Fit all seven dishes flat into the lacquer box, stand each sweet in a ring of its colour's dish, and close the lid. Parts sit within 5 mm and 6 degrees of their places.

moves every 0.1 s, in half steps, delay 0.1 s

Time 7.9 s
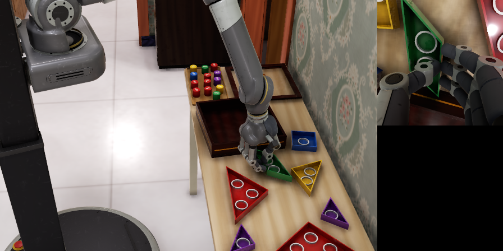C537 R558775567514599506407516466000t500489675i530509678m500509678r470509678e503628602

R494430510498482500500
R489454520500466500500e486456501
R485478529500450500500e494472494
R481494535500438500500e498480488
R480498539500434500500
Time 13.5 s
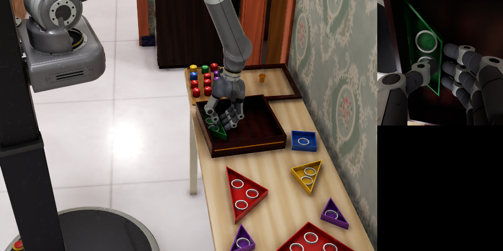C537 R530775618485599497597515519007t500484676i530514678m500514678r470514678e494619614

R516438443500486502500
R523452415500478502500
R528478395500474504500
R532494387498472504500
R533498383498470504500
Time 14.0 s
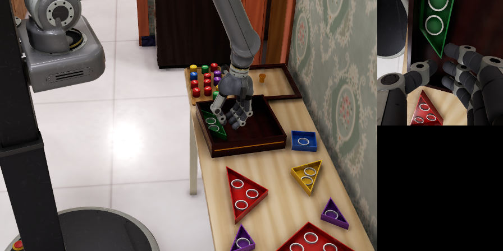C537 R535764600485599495593516535009t500483676i530515678m500515678r470515678e497609602

R531500385498470504500
R533500385498472502500
R533500385498472502500e520512445
R530500387498470502500e518514445
R528504397498472502500
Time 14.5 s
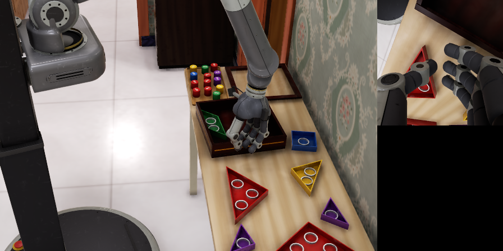C537 R544764568484598489579519559009t500483676i530515678m500515678r470515678e504611584

R526510409496478500500
R516518439498486500500
R509522470498492500500
R504516488
hold
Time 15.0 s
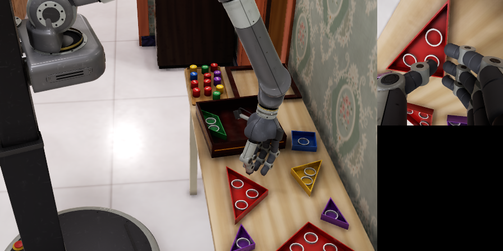C537 R549767547485598485566521572009t500483676i530515678m500515678r470515678e508616572

hold
hold
R500512502
R500526502
R500536500
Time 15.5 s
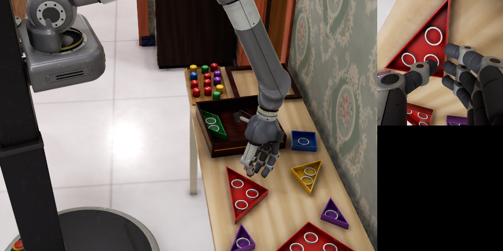C537 R550769547486598485566521572009t500483676i530515678m500515678r470515678e508618572

R500536500
R500534500
R500530500
R500524500
R500514500
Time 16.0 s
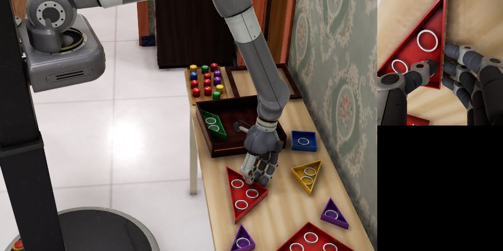C537 R550778547485598484566521572009t500483676i530515678m500515678r470515678e510626572

R500506500
hold
hold
Rt500504500i500496500m500496500r500496500
Ri500495500m500495500r500495500
Rt500504500i500495500
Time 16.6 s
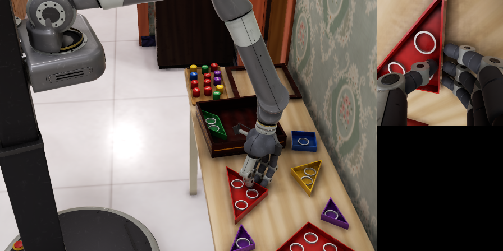C537 R550780547486598485566521572006t500484676i530513678m500513678r470513678e511628572

R500500500500498500500t500504500i500495500m500495500r500495500
Rt500504498i500498499m500498499r500498499
Rt500516492i500492496m500492496r500492496
Rt500526485i500487493m500487493r500487493
Rt500528484i500485493m500485493r500485493
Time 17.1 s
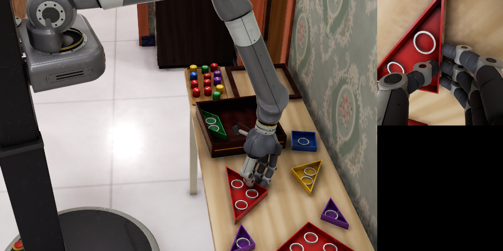C537 R550780547486598484566521572000t500488675i530510678m500510678r470510678e511628572

hold
hold
hold
hold
R500496500
hold
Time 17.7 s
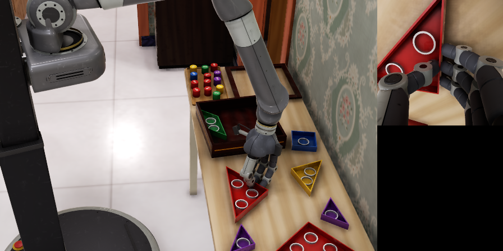C537 R550781547486598485566521572000t500489675i530509677m500509677r470509677e511628571

hold
hold
R500490500
R500476504500502500500
R501444520500512500500
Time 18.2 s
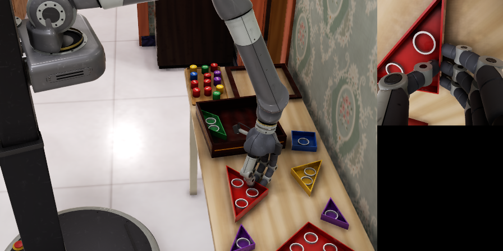C537 R550779547486598485566521572000t500489675i530509677m500509677r470509677e510627571

R502414544500522502500
R505400574498536502500
R504402600498550502500
R506428614500556502500
R505458616500558502500
